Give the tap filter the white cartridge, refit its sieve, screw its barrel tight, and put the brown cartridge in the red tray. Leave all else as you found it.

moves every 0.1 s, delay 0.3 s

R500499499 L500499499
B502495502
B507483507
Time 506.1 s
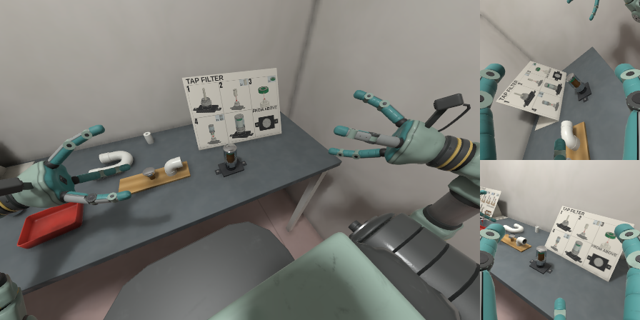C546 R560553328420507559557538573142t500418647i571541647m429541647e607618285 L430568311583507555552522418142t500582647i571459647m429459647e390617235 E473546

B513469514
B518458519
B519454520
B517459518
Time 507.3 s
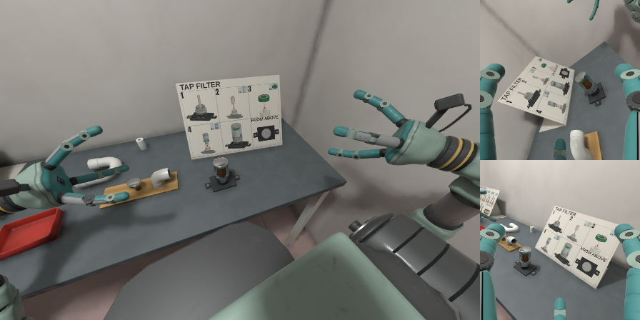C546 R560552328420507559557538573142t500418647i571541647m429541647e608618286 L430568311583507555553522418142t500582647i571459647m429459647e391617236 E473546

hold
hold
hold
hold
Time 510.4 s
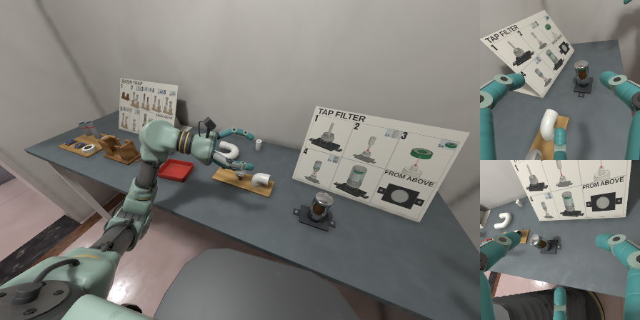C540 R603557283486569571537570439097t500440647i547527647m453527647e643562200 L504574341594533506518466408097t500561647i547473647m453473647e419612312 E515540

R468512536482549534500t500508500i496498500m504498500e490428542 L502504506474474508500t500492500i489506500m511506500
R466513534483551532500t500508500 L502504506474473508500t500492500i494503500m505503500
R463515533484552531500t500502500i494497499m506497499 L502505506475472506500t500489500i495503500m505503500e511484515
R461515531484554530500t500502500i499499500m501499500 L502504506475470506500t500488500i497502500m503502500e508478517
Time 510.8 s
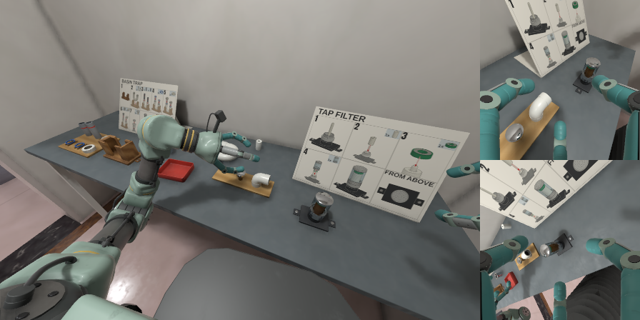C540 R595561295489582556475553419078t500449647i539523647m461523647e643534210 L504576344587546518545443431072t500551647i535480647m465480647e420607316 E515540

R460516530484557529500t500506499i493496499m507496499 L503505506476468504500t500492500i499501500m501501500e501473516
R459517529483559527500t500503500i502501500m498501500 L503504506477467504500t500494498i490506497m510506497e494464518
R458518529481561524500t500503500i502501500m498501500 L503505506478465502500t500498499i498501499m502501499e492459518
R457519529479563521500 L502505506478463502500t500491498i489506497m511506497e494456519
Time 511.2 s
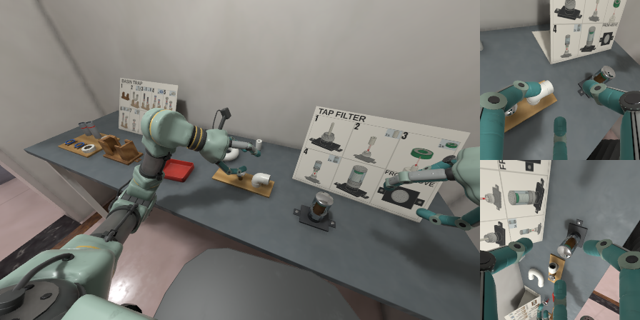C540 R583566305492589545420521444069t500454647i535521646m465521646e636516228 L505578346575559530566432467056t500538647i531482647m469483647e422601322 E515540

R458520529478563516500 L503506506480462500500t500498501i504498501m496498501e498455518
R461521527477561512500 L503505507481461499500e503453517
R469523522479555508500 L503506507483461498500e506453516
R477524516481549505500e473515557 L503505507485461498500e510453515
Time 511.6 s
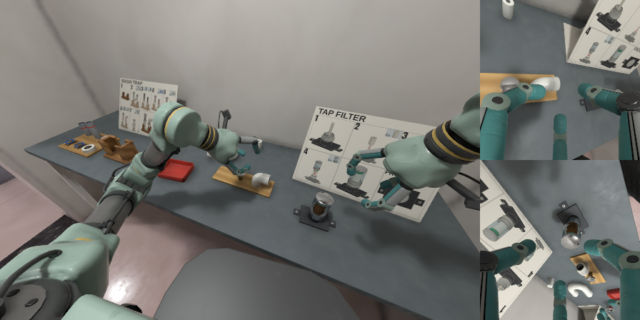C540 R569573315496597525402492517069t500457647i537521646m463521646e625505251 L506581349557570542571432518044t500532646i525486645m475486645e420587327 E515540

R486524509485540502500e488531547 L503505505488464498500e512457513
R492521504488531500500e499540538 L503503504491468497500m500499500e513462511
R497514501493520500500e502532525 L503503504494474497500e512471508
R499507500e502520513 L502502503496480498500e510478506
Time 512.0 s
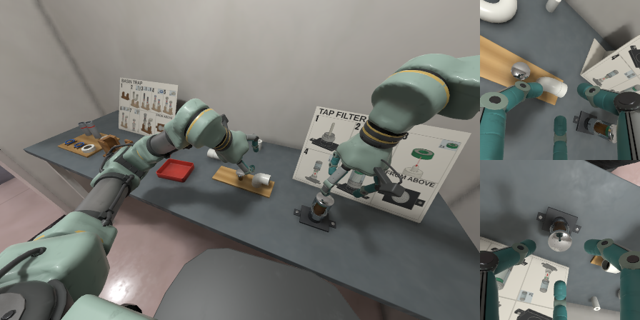C540 R562581320499600507422495562069t500457647i537521646m463521646e614507270 L507583351541576550556436552051t500533647i529483646m471484646e423572332 E515540

R500501499499504500500 L501501501497487499500
L500499500
hold
hold
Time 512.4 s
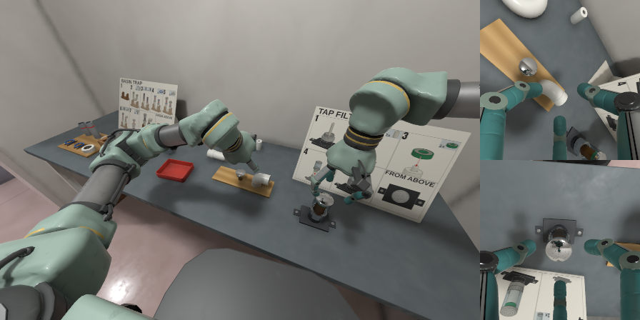C540 R561584320500600500434500575069t500457647i537521646m463521646e614515275 L507584353530578554539438568051t500533647i529483646m471483646e425563334 E515540

hold
hold
hold
R499498498 L500498497
hold
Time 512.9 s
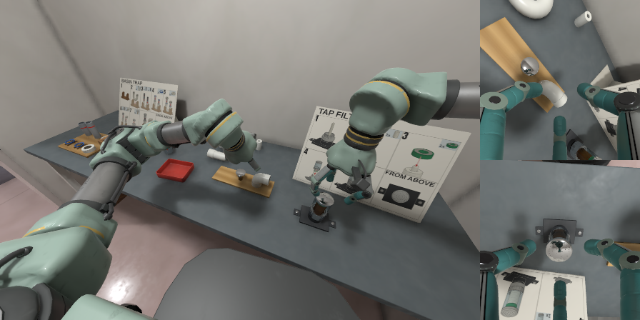C540 R561584320500600500434500575069t500457647i537521646m463521646e615515275 L507584353529579554537439569051t500533647i529483646m471483646e426562335 E515540

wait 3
R501499498
R504499496 B500503502
R509499494500501500500 B501506505
R513498491500502500500 B502509507
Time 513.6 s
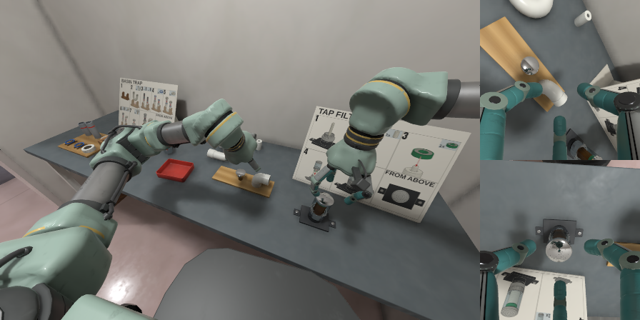C540 R561584320500600500434500575069t500457647i537521646m463521646e615515275 L507584353529579554538439569051t500533647i529483646m471483646e426562335 E515540

R517498490500503499500 B502511509
R522498487500503499500 B502513511
R524498485500503499500 B502514512
R525499484500503500500e519506479 B502514511
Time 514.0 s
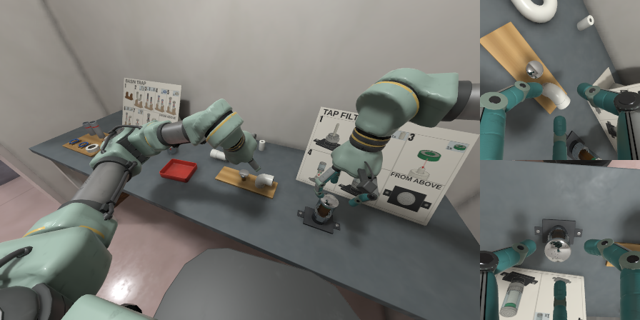C540 R566584317500600500435500576069t500457647i537521646m463521646e618515271 L507584353529579554538439569051t500533647i529483646m471483646e427562335 E515540

R524499484e518508480 B502514510
R523499485500502500500 B502512510
R519499487500502500500 B502510508
R515499490500502500500 B502507506
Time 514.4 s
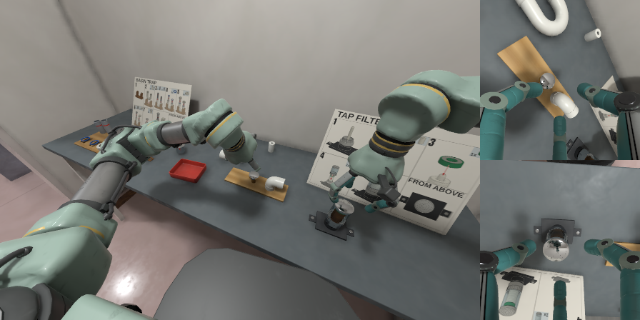C540 R573584313500600500438500578069t500457647i537521646m463521646e624516265 L507584353529579554538438569051t500533647i529483646m471483646e426562335 E515540

R509499493 B501504503
R505499496
hold
hold
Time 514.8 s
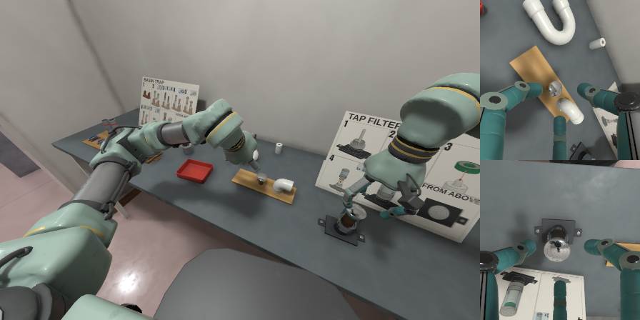C540 R579584310500600500439500579069t500457647i537521646m463521646e628517260 L507584353529579554537439569051t500533647i529483646m471483646e427562334 E515540

hold
hold
R500506502500495500500
R502514505500489500500
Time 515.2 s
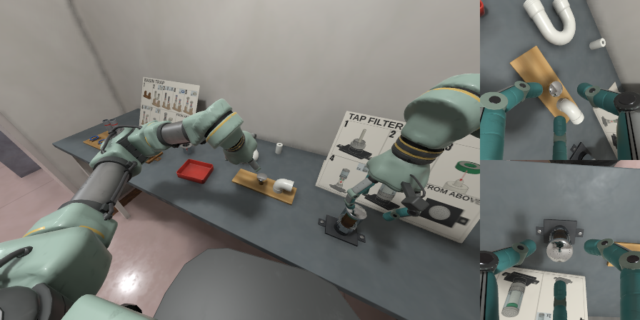C540 R579584310500600500439500579069t500457647i537521646m463521646e627517260 L507584353529579554538439569051t500533647i529483646m471483646e426562335 E515540

R503523507500483500500
R503527508500481500500
R502529506500479500500
R502530504500479500500e497508511
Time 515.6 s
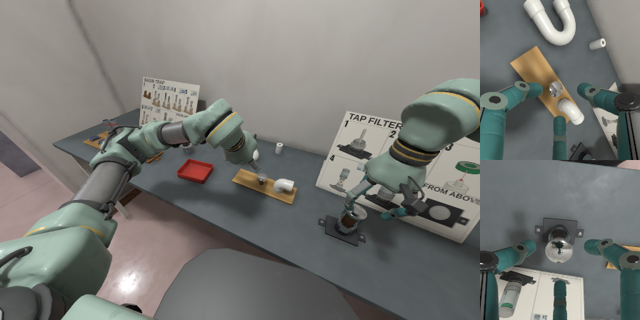C540 R579588311500600500432500574069t500457647i537521646m463521646e628519261 L507584353529579554538438569051t500533647i529483646m471483646e426562335 E515540

R501528502500480499500
R500526500500482500500
R499521500500485500500
R499517499500488500500
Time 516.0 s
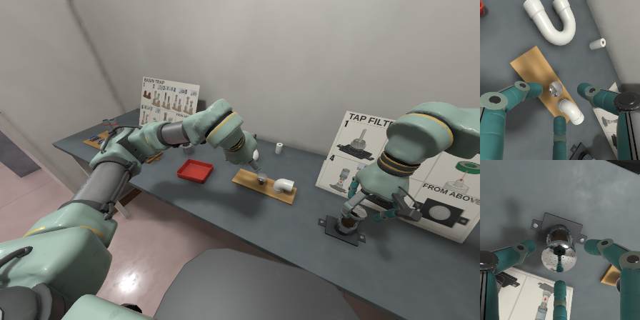C540 R580598313500600499417500556069t500457647i537521646m463521646e627522264 L507584353529579554538439569051t500533647i529483646m471483646e426562335 E515540

R500510499
hold
hold
R499499499
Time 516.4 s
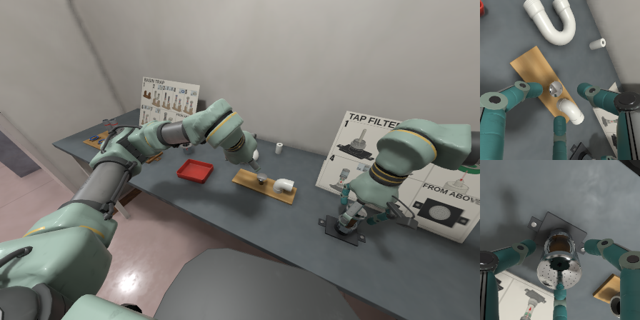C540 R580604313500600499410500543069t500457647i537521646m463521646e627524266 L507584353529579554538439569051t500533647i529483646m471483646e426562335 E515540

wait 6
Rt500505500i496498500m504498500
hold
Rt500505500i496498500m504498500
Rt500505500i496497500m504497500
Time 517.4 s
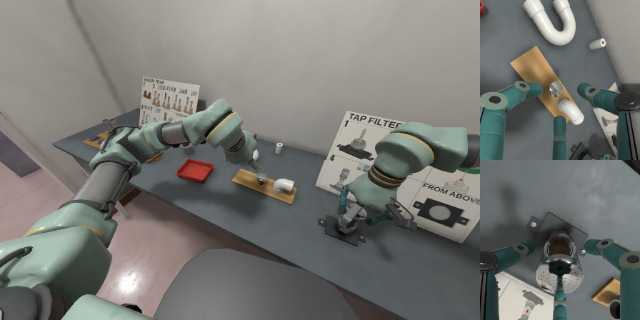C540 R580605314500600499410500543069t500458647i537521646m463521646e627524266 L507584353529579554538439569051t500533647i529483646m471483646e426562335 E515540

Rt500505500i496497500m504497500
Rt500505500i496497500m504497500
Rt500505500i496498500m504498500
Rt500505500i496498500m504498500
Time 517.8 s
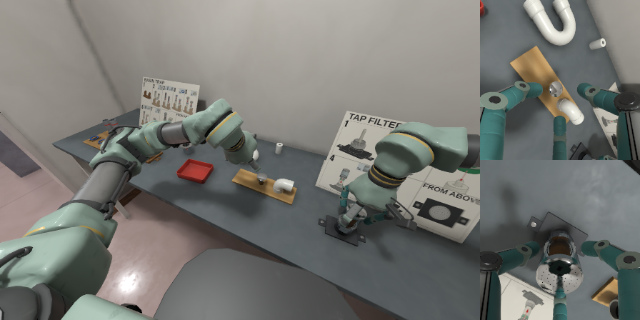C540 R580605314500600499410500543057t500464647i532519647m468519647e627524266 L507584353529579554538439569051t500533647i529483646m471483646e426562335 E515540

Rt500500499i496498500m504498500
Rt500499500i496498500m504498500
Ri500501500m504498500
Rt500505499i494497498m505497498
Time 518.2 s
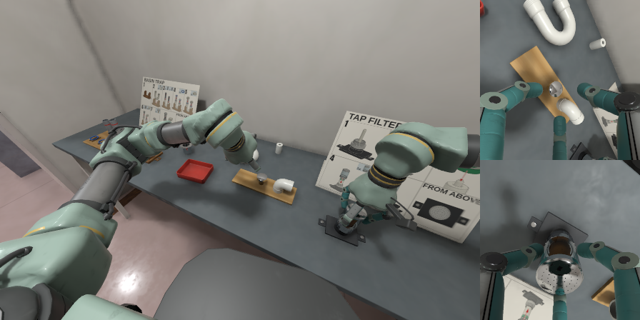C540 R580605313500600499410500543047t500469647i528516647m472516646e627524266 L507584353529579554538439569051t500533647i529483646m471483646e426562335 E515540

Rt500515495i483490493m516491493
R499499499t500523491i473484486m526485486
R499498499501487500500t500524490i471483484m528484484
R499498499501466500500
R499498499500445500500e498498502
R500498500500433500500i475481484m530487484
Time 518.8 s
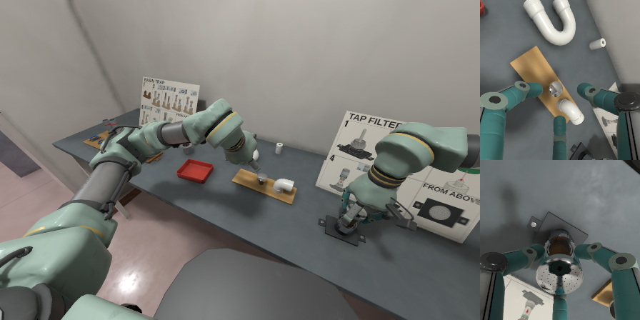C540 R580605314500600500409500542042t500470646i525515646m476514646e627524266 L507584353529579554538439569051t500533647i529483646m471483646e426562335 E515540

R500497500500428500500i477479485m531490484
R500497500500426500500e497494501
R500498500500426500500
R500498500500426500500
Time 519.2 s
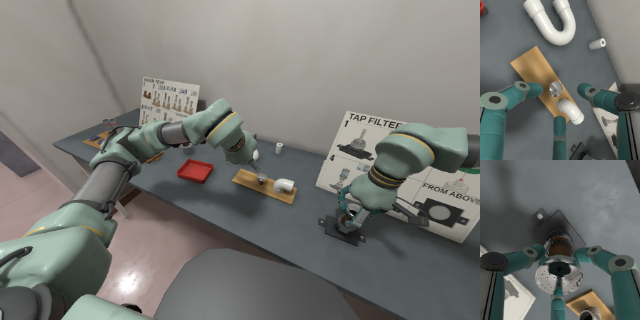C540 R580605313500600500401500487042t500470646i523517646m474511646e627523266 L507584353529579554538438569051t500533647i529483646m471483646e426562335 E515540

R500498499500426500500e497496502
R500497499500427500500
R500497499500427500500e498498501
R500498500500427500500i472480484m528485485
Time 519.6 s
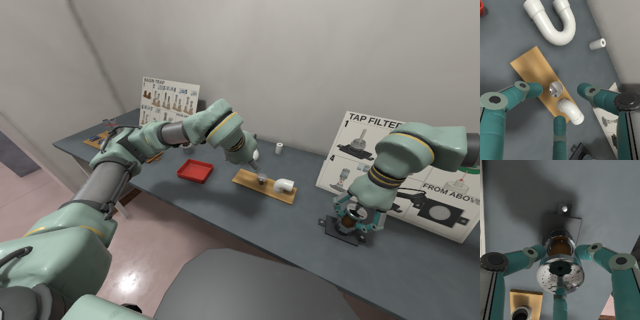C540 R580605314500600500442500419042t500471646i525516646m476514646e625521266 L507584353529579554538439569051t500533647i529483646m471483646e426562335 E515540

R500498500501426500500
R500497500501426500500e498497501
R500497500500426500500
R500498501500426500500
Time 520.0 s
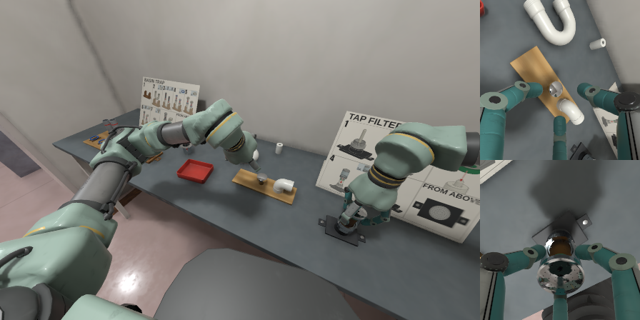C540 R580605313500600499519499402042t500471646i525516646m476514646e625519266 L507584353529579554538439569051t500533647i529483646m471483646e426562335 E515540

R500498501500427500500e498498502
R500497501500427500500i473480484m529487485
R499497501500427500500
R499497501500426500500e498499502
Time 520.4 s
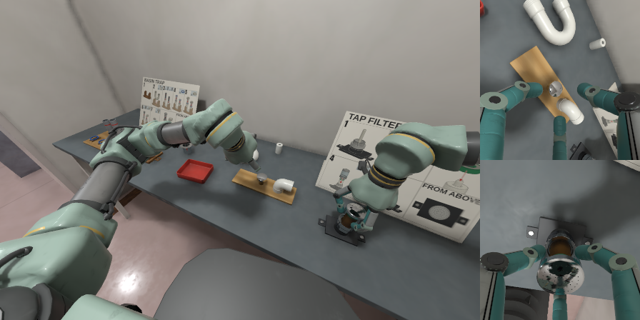C540 R580605313500600500585500447042t500471646i525516646m476514646e624518266 L507584353529579554538439569051t500533647i529483646m471483646e426562335 E515540

R499498501500426500500
R499498501500426500500
R499497501500426500500e498499502
R499497501500426500500
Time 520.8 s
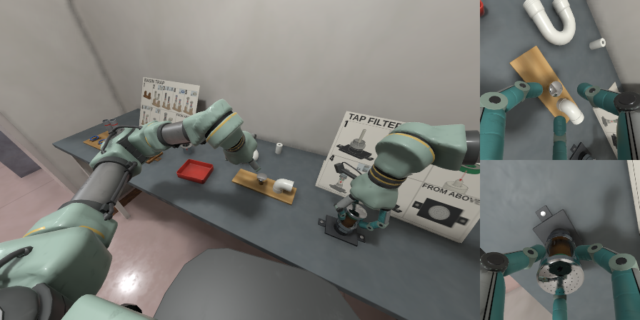C540 R580604313500600500594500534042t500471646i525516646m476514646e624517266 L507584353529579554538439569051t500533647i529483646m471483646e426562335 E515540

R498498501500439500500
R498498500500460500500
R498498500
hold
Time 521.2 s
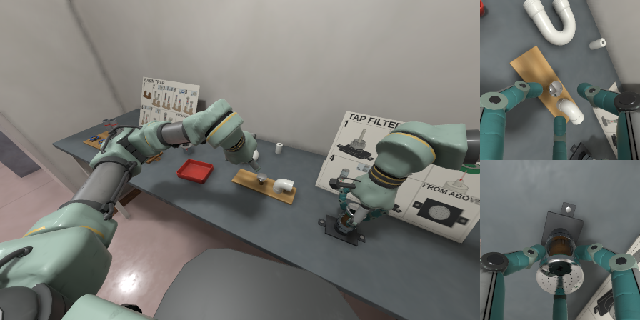C540 R581604313500600500549500587042t500471646i525516646m476514646e623516266 L507584353529579554538439569051t500533647i529483646m471483646e426562335 E515540

hold
hold
R499499499
hold
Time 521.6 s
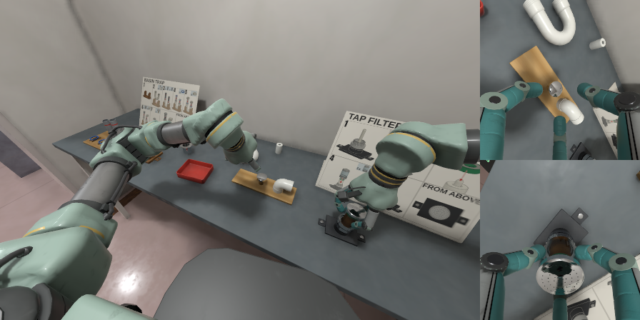C540 R581604313500600500525500597042t500471646i525516646m476514646e623516266 L507584353529579554538439569051t500533647i529483646m471483646e426562335 E515540

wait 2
R499499499500500500500
hold
Ri473480484m529488485
hold
Rt500521491i474481485m527487486
R499498500500501500500t500510497i487490495m514494495
R498498500500503500500t500499500i499500500m500499500
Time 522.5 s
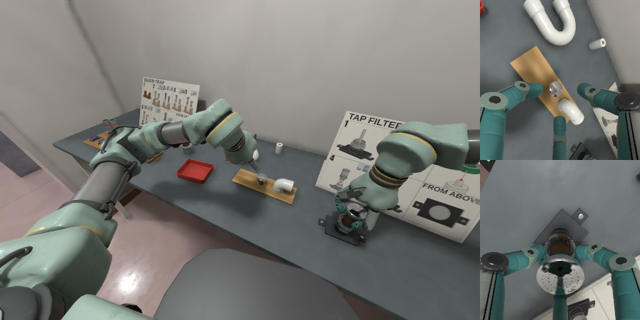C540 R581604313500600500525500597042t500471646i525515646m476514646e623516265 L507584353529579554538439569051t500533647i529483646m471483646e426562335 E515540

R497498500500504500500t500498500i501501500m499501500
R497498500500505500500t500498500i502502500m498501500
R498498500500518500500t500497500i503502500m498502500
R499498499501538500500t500495500i504502500m495503500
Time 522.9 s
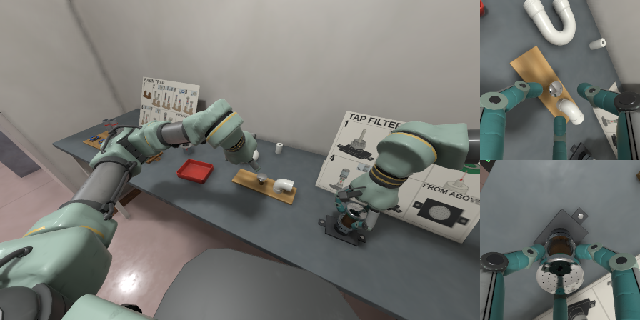C540 R580604314500600500527500596046t500468646i527516646m474515646e623516265 L507584353529579554538439569051t500533647i529483646m471483646e426562335 E515540

R499499499501557500500i504502500m495503500e500503502
R499499499501567500500t500498500i503501500
R499499499500571500500e501505503
R500499499500572500500
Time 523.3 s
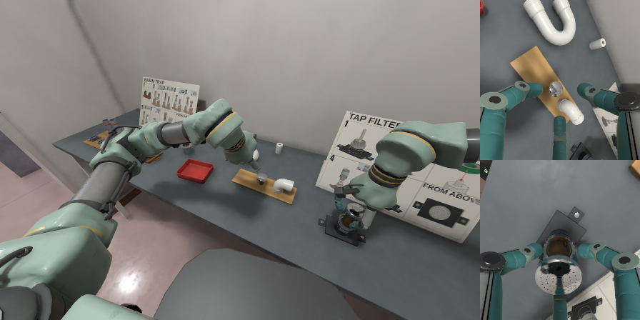C540 R580604314500600500550500587054t500464646i530518646m471517647e623516265 L507584353529579554538439569051t500533647i529483646m471483646e426562335 E515540

R500499499500572500500
R500499499500573500500e501505502
R499499499500573500500
R499499499500573500500
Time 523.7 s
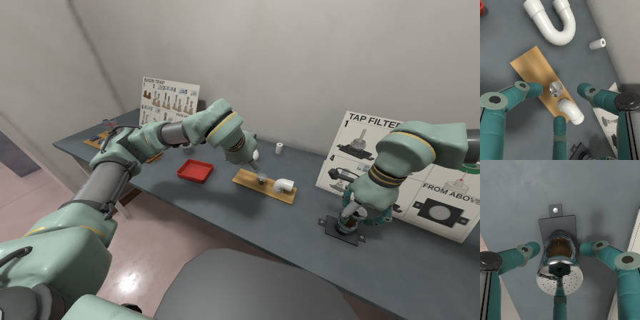C540 R580604314500600500596500527058t500463646i532519646m468519647e623516266 L507584353529579554538439569051t500533647i529483646m471483646e426562335 E515540

R499499499501572500500e502505502
R499498499501572500500
R500498499501572500500
R500499499500573500500e502506502
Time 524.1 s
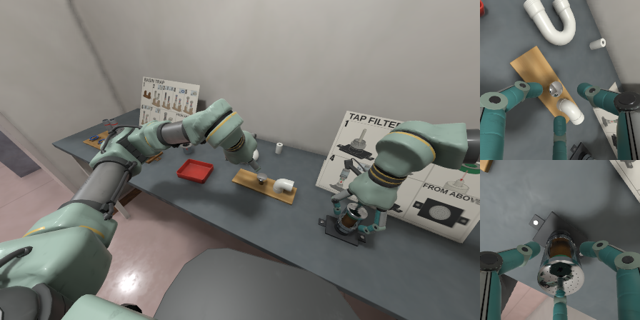C540 R580604314500600500581500441058t500463646i532519646m468519647e624517266 L507584353529579554538439569051t500533647i529483646m471483646e426562335 E515540

R500499499500573500500
R499499499500573500500
R499499499500573500500e501505502
R499499499500572500500
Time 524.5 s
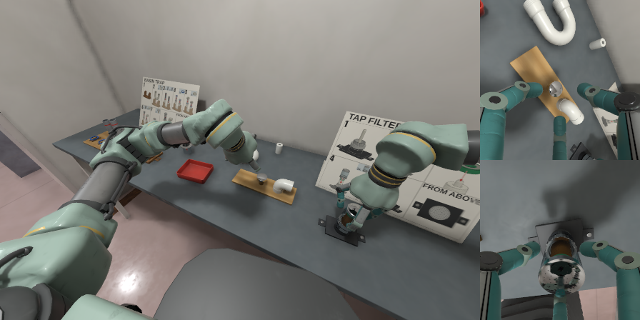C540 R580604314500600500523500403058t500463646i532519646m468519647e625519266 L507584353529579554538439569051t500533647i529483646m471483646e426562335 E515540

R499499499500572500500
R500498499501572500500e501506502
R499498499501573500500
R499499499500573500500
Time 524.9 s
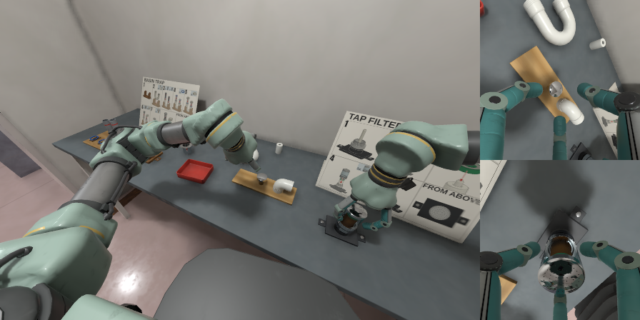C540 R580604314500600500438500422058t500463646i532519646m468519647e625519266 L507584353529579554538439569051t500533647i529483646m471483646e426562335 E515540

R499499499500573500500e502506502
R500499499500572500500
R500499499500559500500
R500499499500537500500
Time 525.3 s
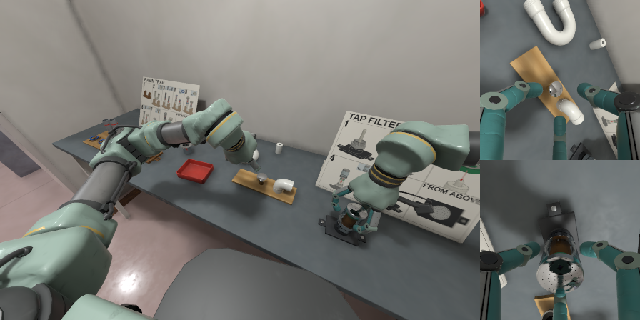C540 R580604314500600500402500481058t500463646i532519646m468519647e626521266 L507584353529579554538439569051t500533647i529483646m471483646e426562335 E515540

hold
hold
hold
hold
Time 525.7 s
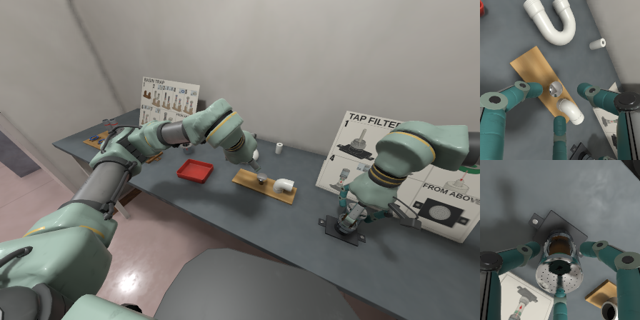C540 R580604314500600500409500541058t500463646i532519646m468519647e626522266 L507584353529579554538439569051t500533647i529483646m471483646e426562335 E515540

Rt500504500i496497500m504497500
hold
Rt500504500m504497500
Rt500504500i496498500m504497500
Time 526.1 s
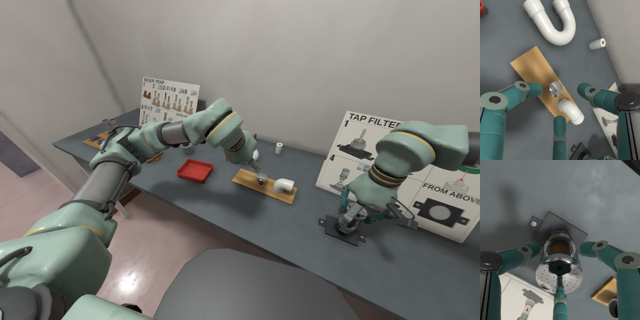C540 R580604314500600500409500542057t500464646i531518646m468519647e626522266 L507584353529579554538439569051t500533647i529483646m471483646e426562335 E515540

Rt500504500i496498500m504498500
Rt500499500i496498500m504498500
Rt500501500i499500500m501500500
Rt500510497i488493495m512493495
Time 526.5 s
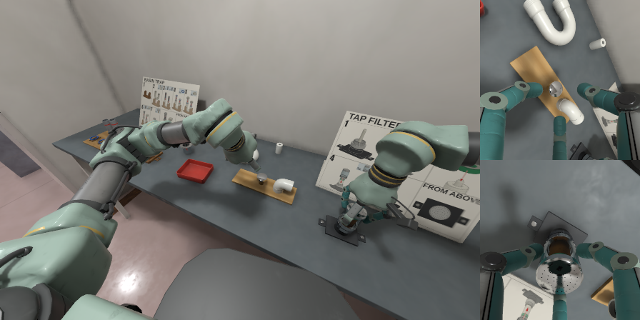C540 R580604314500600500409500542046t500468647i527516647m473515647e626522266 L507584353529579554538439569051t500533647i529483646m471483646e426562335 E515540

Rt500520493i477487489m523487489
Rt500525489i470483483m530483483
R499498499501495500500
R499498499501475500500t500523490m528484484e500502501
R499498499500454500500
R499498499500437500500
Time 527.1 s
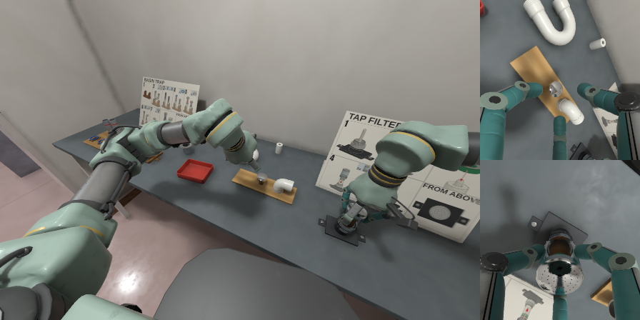C540 R580604314500600500409500541042t500470646i525515646m475514646e626522266 L507584353529579554538439569051t500533647i529483646m471483646e426562335 E515540

R499497499500430500500e497497502
R499497499500427500500
R499497499500427500500
R499498499500427499500e498497502
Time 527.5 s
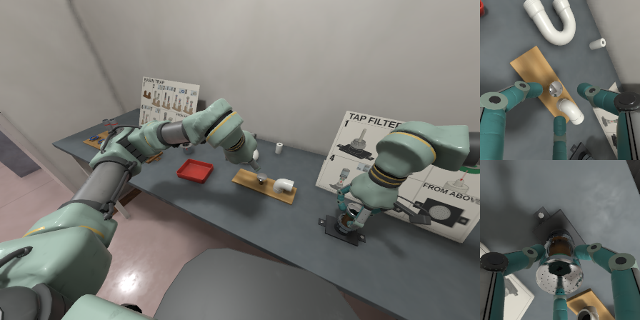C540 R580604313500600500401500485042t500471646i525515646m475514646e626521265 L507584353529579554538439569051t500533647i529483646m471483646e426562335 E515540

R499498500500427499500
R499498500500426500500
R500497500500426500500e497497502
R500497500500426500500
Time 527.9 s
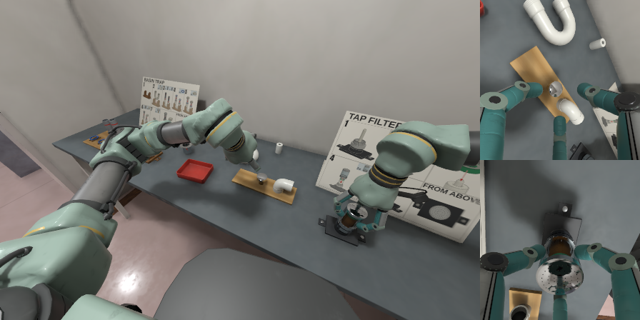C540 R580604313500600500443500418042t500471646i525515646m475515646e625520265 L507584353529579554538439569051t500533647i529483646m471483646e426562335 E515540

R499497500500426500500
R499497500500427500500e497497502
R499497500500427500500
R499497500501427500500e499499501
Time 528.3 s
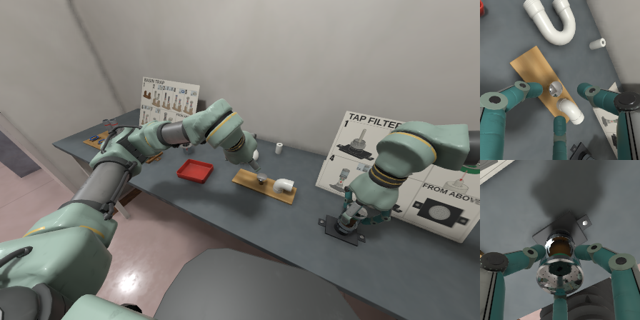C540 R580604313500600500521500402042t500471646i525515646m475515646e624518265 L507584353529579554538439569051t500533647i529483646m471483646e426562335 E515540

R499497500501426500500
R499497500500426500500e498499502
R499497500500426499500
R499498500500427499500
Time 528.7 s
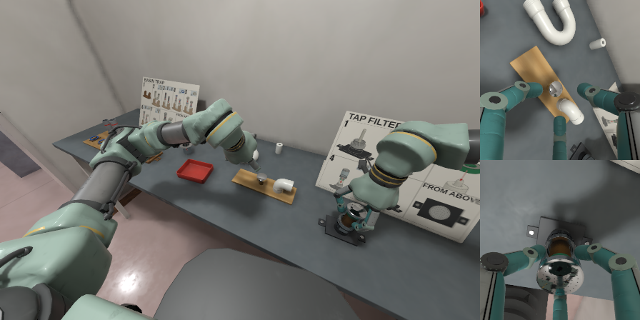C540 R580604313500600500585500448042t500471646i525516646m475515646e624517265 L507584353529579554538439569051t500533647i529483646m471483646e426562335 E515540

R499497500500427500500e498499502
R499497500500427500500
R499497500500426500500
R499497499500426500500e498499502
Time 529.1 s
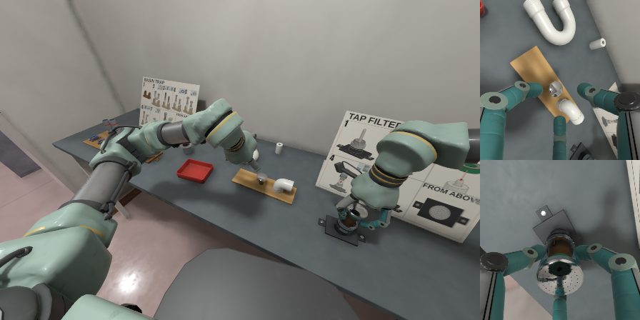C540 R580604313500600500596500526042t500471646i524516646m475515646e623516265 L507584353529579554538439569051t500533647i529483646m471483646e426562335 E515540

R498497499500431500500
R499498499500451500500
hold
Ri473482484m530484483
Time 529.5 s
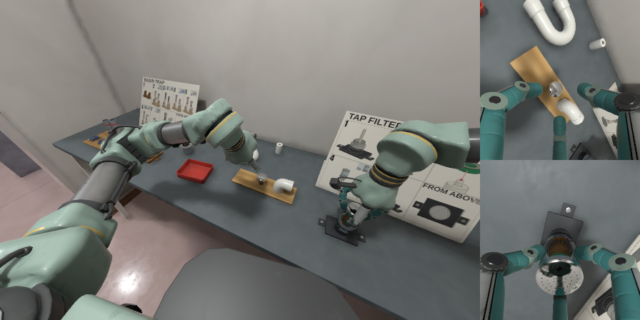C540 R580604313500600500548500588042t500471646i524515646m475514646e623515265 L507584353529579554538439569051t500533647i529483646m471483646e426562335 E515540

hold
hold
Rt500521491i474483486m528485485
R498498499500501500500t500511497i487492495m514492495
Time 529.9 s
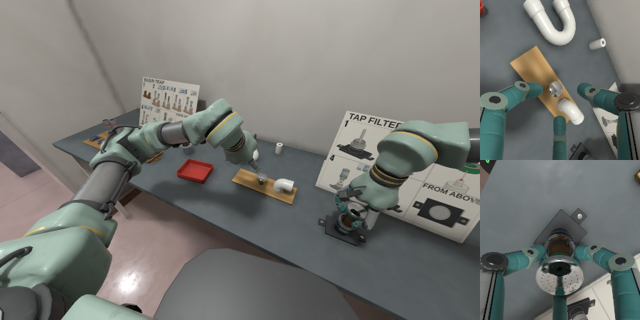C540 R580604313500600500526500597042t500471646i525515646m475515646e623515265 L507584353529579554538439569051t500533647i529483646m471483646e426562335 E515540

R498498499500503500500t500499500i499500500m500500501
R499498499500504500500t500498500i501501500m499501500
R499498499500508500500t500497500i502501500m498501500
R499499499500525500500t500497500i503502500m498501499
R499499499500546500500t500495500i505503500m495502499e501504502
